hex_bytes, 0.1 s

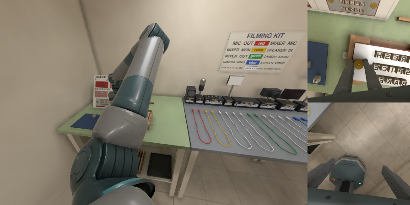R 446 274 56, 0 100 0, 50 0 -87, 128. L -235 455 621, 0 100 0, 99 0 16, 26. Base. Head 60 31. Camera 531, 0 51 86, 100 0 0

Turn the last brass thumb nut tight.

8008008008008008000008008008008027FD8BAFF8800800800800800
